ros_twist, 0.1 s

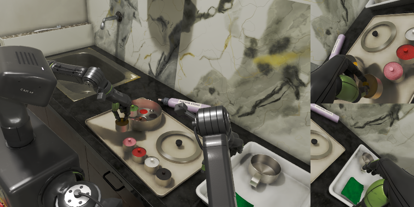R 406 -348 239, 0 0 -100, 100 0 0, 96, tips 15 -12 123, 21 106 124, 4 106 125, -13 107 122, -28 104 102. L 444 106 110, 0 0 -100, -85 53 0, 1, tips 15 -34 124, 16 -56 126, 7 -43 67, -10 -40 59, -21 -40 54. Base. Camera -123 -557 768, 63 54 -55, 68 -73 6

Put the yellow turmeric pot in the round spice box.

right_twist: {linear: {x: 0.000, y: 0.000, z: 0.000}, angular: {x: 0.00, y: 0.00, z: 0.00}}
right_gripper: {position: 0.096}
right_thumb: {thumb_x: 0.000, thumb_y: 0.000, thumb_z: 0.000}
right_index: {index_x: 0.000, index_y: 0.000, index_z: 0.000}
right_middle: {middle_x: 0.000, middle_y: 0.000, middle_z: 0.000}
right_ring: {ring_x: 0.000, ring_y: 0.000, ring_z: 0.000}
right_little: {little_x: 0.000, little_y: 0.000, little_z: 0.000}
left_twist: {linear: {x: 0.210, y: -0.030, z: 0.031}, angular: {x: -0.01, y: 0.01, z: 0.06}}
left_gripper: {position: 0.000}
left_thumb: {thumb_x: 0.000, thumb_y: 0.000, thumb_z: 0.000}
left_index: {index_x: 0.000, index_y: 0.000, index_z: 0.000}
left_middle: {middle_x: 0.000, middle_y: -0.001, middle_z: -0.018}
left_ring: {ring_x: 0.000, ring_y: 0.000, ring_z: 0.000}
left_little: {little_x: -0.003, little_y: -0.008, little_z: -0.013}
cmd_vel: {linear: {x: 0.000, y: 0.000}, angular: {z: 0.00}}
